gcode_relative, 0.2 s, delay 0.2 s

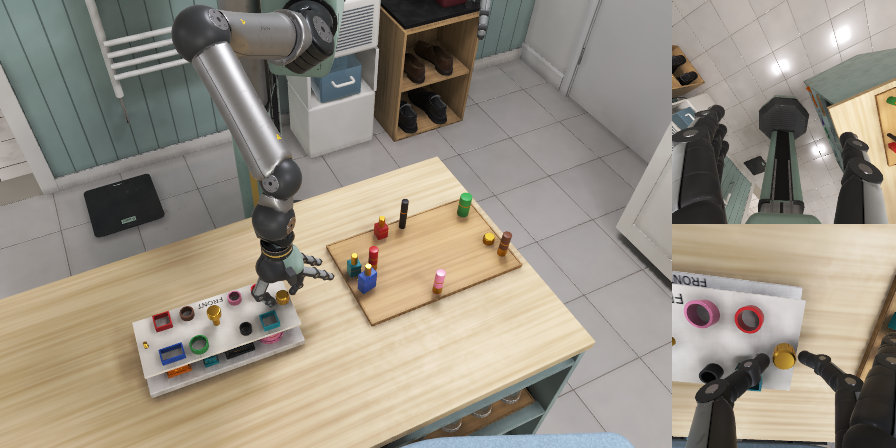R 80 -713 88, 0 1 -100, 77 63 1, 32, tips 0 -26 144, 23 103 129, 0 24 147, -23 103 129. L 484 29 315, 0 0 -100, 0 -100 0, 126, tips 0 76 145, 23 -74 147, 0 -74 147, -23 -74 147. Base. Camera 256 -1425 1122, -6 66 -75, 100 10 0

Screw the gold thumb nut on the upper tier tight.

T1 G91 G1 X0.0 Y0.0 Z0.0 A-0.1 B-0.4 C23.1 S32.1
